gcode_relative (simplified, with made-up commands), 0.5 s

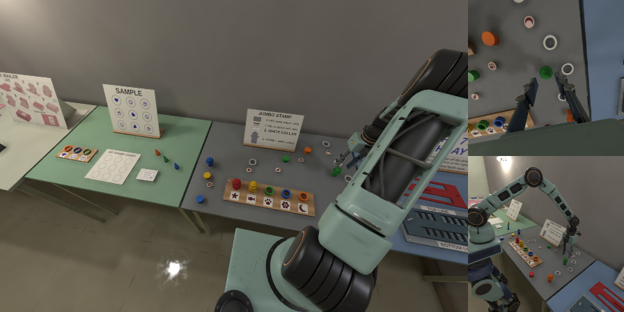R 515 -283 108, 0 0 -100, 1 -100 0, 44. Base. Camera -8 149 772, 57 11 -81, 19 -98 0

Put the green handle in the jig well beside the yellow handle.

G91 G1 X0.8 Y-1.9 Z-5.7
